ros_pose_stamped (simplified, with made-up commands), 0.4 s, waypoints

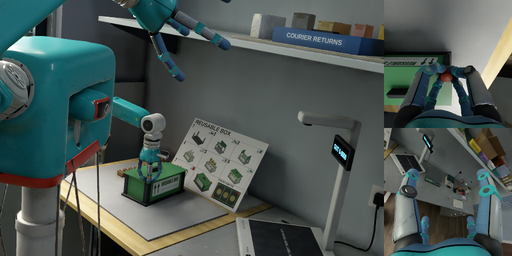R 408 -305 695, 75 51 -43, 54 -84 -4, 126, tips 0 -73 123, 72 0 123, 0 72 123, -72 0 123. L 193 462 118, 1 1 -100, 26 -97 -1, 12, tips 0 10 122, 13 0 122, 0 -15 123, -12 0 122. Base. Camera 486 -1010 730, -10 96 -26, 98 14 12
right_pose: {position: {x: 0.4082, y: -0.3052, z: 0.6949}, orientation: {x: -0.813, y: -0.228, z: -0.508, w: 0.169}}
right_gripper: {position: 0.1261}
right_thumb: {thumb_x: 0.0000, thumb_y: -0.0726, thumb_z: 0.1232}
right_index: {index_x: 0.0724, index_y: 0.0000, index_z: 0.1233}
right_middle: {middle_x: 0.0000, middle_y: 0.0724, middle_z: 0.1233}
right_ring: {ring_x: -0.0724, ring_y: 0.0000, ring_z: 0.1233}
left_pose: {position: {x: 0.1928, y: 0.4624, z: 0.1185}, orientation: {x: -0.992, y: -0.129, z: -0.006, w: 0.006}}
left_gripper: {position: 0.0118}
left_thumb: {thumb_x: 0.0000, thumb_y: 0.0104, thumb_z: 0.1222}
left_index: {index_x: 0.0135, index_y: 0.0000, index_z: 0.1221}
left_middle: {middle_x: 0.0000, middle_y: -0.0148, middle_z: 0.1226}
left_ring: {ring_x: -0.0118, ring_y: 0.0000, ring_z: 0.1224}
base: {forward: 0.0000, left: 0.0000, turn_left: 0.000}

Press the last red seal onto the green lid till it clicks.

right_pose: {position: {x: 0.4088, y: -0.3043, z: 0.6947}, orientation: {x: -0.813, y: -0.229, z: -0.508, w: 0.169}}
left_pose: {position: {x: 0.1939, y: 0.4636, z: 0.1207}, orientation: {x: -0.992, y: -0.129, z: -0.007, w: 0.006}}
left_gripper: {position: 0.0000}
left_thumb: {thumb_x: 0.0000, thumb_y: -0.0206, thumb_z: 0.0958}
left_index: {index_x: -0.0275, index_y: 0.0000, index_z: 0.0831}
left_middle: {middle_x: 0.0000, middle_y: 0.0271, middle_z: 0.0822}
left_ring: {ring_x: 0.0292, ring_y: 0.0000, ring_z: 0.0816}
